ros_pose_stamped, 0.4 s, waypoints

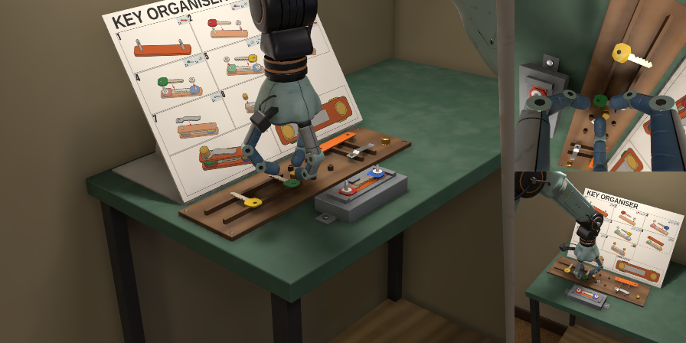R 505 -205 37, 0 -1 -100, 99 -17 0, 31, tips 0 -24 132, 20 12 133, -20 12 133. Base. Camera -171 484 495, 67 -61 -43, -70 -71 -6
pose: {position: {x: 0.5046, y: -0.2051, z: 0.0371}, orientation: {x: 0.765, y: 0.644, z: 0.000, w: 0.003}}
gripper: {position: 0.0309}
thumb: {thumb_x: 0.0000, thumb_y: -0.0238, thumb_z: 0.1324}
index: {index_x: 0.0202, index_y: 0.0115, index_z: 0.1326}
middle: {middle_x: -0.0202, middle_y: 0.0116, middle_z: 0.1327}
base: {forward: 0.0000, left: 0.0000, turn_left: 0.000}

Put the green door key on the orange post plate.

pose: {position: {x: 0.5047, y: -0.2071, z: 0.0170}, orientation: {x: 0.764, y: 0.645, z: 0.000, w: 0.003}}
gripper: {position: 0.0291}
thumb: {thumb_x: 0.0000, thumb_y: -0.0228, thumb_z: 0.1324}
index: {index_x: 0.0192, index_y: 0.0115, index_z: 0.1326}
middle: {middle_x: -0.0192, middle_y: 0.0116, middle_z: 0.1327}
